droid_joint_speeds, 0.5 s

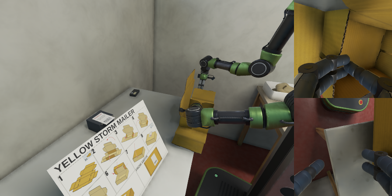R joints 16 2 88 -16 -84 -114, 457 -306 90, -7 38 -92, -15 91 39, 60, tips 0 -39 146, 12 38 147, -12 38 147. L joints 10 -18 90 77 -80 73, 362 80 77, 16 -55 -82, 21 -79 57, 0, tips 0 10 143, 12 2 143, -12 2 144. Torso joints 789. Base. Camera 175 776 582, 54 -69 -48, -79 -61 0

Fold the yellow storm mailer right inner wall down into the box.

[-0.33, -0.12, 0.25, 0.15, -0.25, 0.29, 0.52, 0.000, 0.000, 0.000, 0.000, 0.000, 0.000, 0.000, 0.000, 0.000, 0.00, 0.00, 0.00, 0.00, 0.00, 0.00, 1.00, 0.000, 0.000, 0.000, 0.000, 0.000, 0.000, 0.000, 0.000, 0.000, 0.000, 0.000, 0.000, 0.000]
